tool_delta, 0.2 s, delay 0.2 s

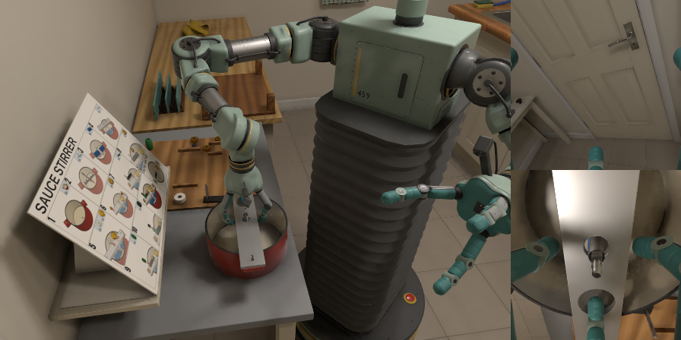R -49 680 689, 0 100 0, -92 0 39, 76, tips 0 -46 147, 40 23 147, -41 24 146. L 229 394 344, -88 7 -47, -47 -7 88, 142, tips 0 82 147, 71 -41 147, -71 -41 147. Base. Camera 788, -2 62 79, 100 3 0

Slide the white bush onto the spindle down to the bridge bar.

R499500484500500500499t500500500i499500500m501499500 L500500500 B500500500
